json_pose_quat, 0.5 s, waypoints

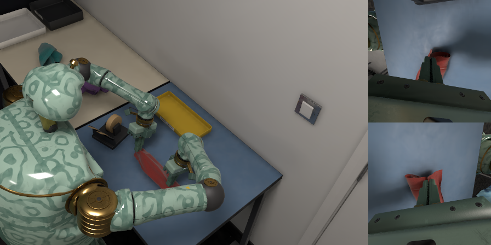R 432 -99 55, -35 9 -93, -94 -1 35, 2. L 429 114 55, -34 -12 -93, 94 1 -35, 3. Base. Camera -96 -734 1282, 46 51 -73, 78 -63 5
{"right": {"position": [0.432, -0.099, 0.055], "rotation": [0.093, 0.692, -0.699, -0.155], "gripper": 0.002}, "left": {"position": [0.429, 0.114, 0.055], "rotation": [0.081, -0.683, -0.706, 0.166], "gripper": 0.003}, "base": [0.000, 0.000, 0.000]}

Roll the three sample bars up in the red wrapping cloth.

{"right": {"position": [0.469, -0.101, 0.025], "rotation": [0.122, 0.682, -0.697, -0.186], "gripper": 0.005}, "left": {"position": [0.465, 0.115, 0.025], "rotation": [0.111, -0.676, -0.702, 0.194], "gripper": 0.005}}
